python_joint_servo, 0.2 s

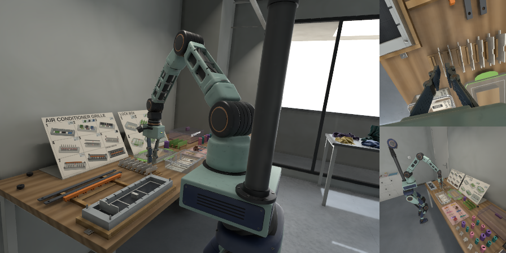R joints 29 43 2 99 -2 37 66, 488 -236 840, 1 0 -100, 100 -3 1, 17. Torso joints 359. Base. Camera -138 610 1211, 44 -88 -17, -88 -46 8
arm.servo_j([0.506, 0.749, 0.040, 1.729, -0.043, 0.653, 1.157])
arm.gripper.move(0.017)
torso.move(0.359)
base.move(0.000, 0.000, 0.000)

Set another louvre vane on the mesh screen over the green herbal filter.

arm.servo_j([0.505, 0.767, 0.038, 1.729, -0.043, 0.636, 1.155])
